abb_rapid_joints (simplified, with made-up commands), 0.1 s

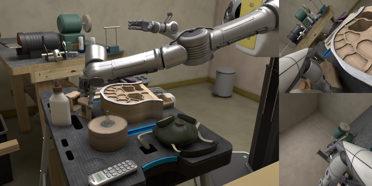R joints 10 40 5 114 -117 27 -109, 624 -241 335, 49 87 1, 87 -49 11, 104, tips 9 -10 133, 25 112 135, 7 113 135, -11 113 131. L joints 65 35 -62 27 -63 56 96, 828 234 73, 17 4 -99, -39 92 -3, 71, tips 9 9 133, 17 -109 135, 6 -47 80, -10 -43 71. Torso joints 694. Camera 604 1146 458, 1 -93 -36, -100 -2 0
T_ROB_R: MoveAbsJ [9.9,40.3,5.4,114.1,-117.2,27.4,-108.8], v10, fine, tool0;
T_ROB_R: g_MoveTo 103.7;
T_ROB_R: Set_thumb [8.8,-9.9,133.1];
T_ROB_R: Set_index [24.9,112.2,134.9];
T_ROB_R: Set_middle [6.5,112.7,135.4];
T_ROB_R: Set_ring [-11.4,113.1,131.4];
T_ROB_L: MoveAbsJ [65.1,35.0,-62.0,26.8,-62.7,55.5,96.0], v10, fine, tool0;
T_ROB_L: g_MoveTo 70.8;
T_ROB_L: Set_thumb [8.9,9.0,133.0];
T_ROB_L: Set_index [16.6,-109.2,135.3];
T_ROB_L: Set_middle [6.4,-47.0,80.2];
T_ROB_L: Set_ring [-10.3,-43.1,71.2];
Set_torso [694.1];

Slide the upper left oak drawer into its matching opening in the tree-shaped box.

T_ROB_L: MoveAbsJ [65.1,35.0,-62.1,26.8,-62.8,55.5,96.0], v10, fine, tool0;
T_ROB_L: g_MoveTo 66.9;
T_ROB_L: Set_thumb [9.9,4.9,134.0];
T_ROB_L: Set_index [16.6,-105.2,135.3];
T_ROB_L: Set_middle [6.4,-46.9,80.1];
T_ROB_L: Set_ring [-10.3,-43.1,71.1];
